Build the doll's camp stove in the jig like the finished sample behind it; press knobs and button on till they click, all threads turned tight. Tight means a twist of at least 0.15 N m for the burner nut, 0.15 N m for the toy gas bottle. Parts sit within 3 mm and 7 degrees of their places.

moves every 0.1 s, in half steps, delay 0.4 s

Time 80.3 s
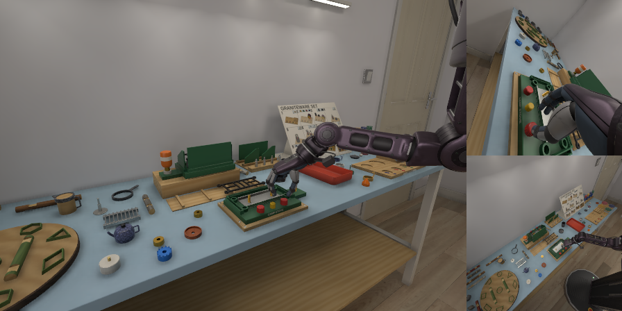C517 R534572399491599505401491509027t513519604i520559605m505560605r492534555l482533548e619530365

R489508495496480515500
R494508495498490508500
hold
R498502497
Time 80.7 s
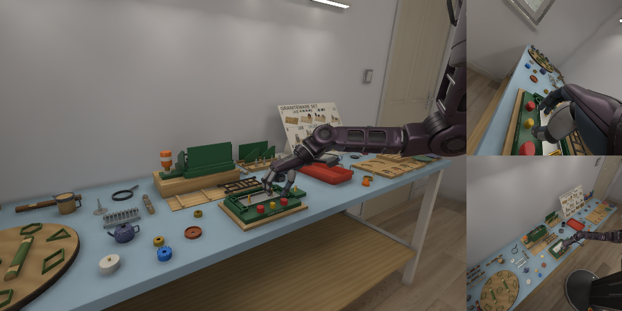C517 R530571396473596495406473482027t513519604i520559605m505560605r492534556l482533550e623525377

hold
hold
hold
Rt508504501i501507501m500502501
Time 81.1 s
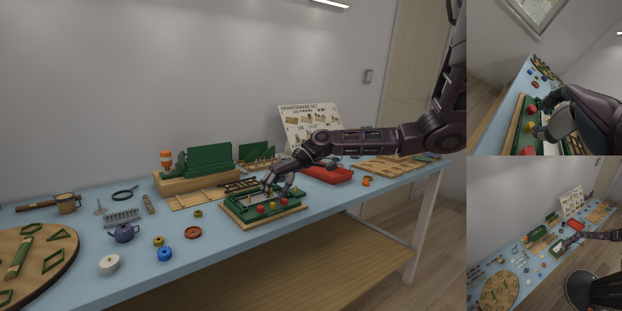C517 R529572395468595492409467476027t513519604i520559605m505560605r492534556l482533550e622525380

Rt529517496i502524499m500513503r500499510l500499503
Rt542534484i502545489m500540500r497513535l498503519
Rt536548470i502550478m499557488r493553543l491525536
Rt509553462i501534481m499549483r493582521l485563523
Rt491540470i500516488m499532481r495576493l486567503
Rt493520484i500507494m499509493r500535487l491540492
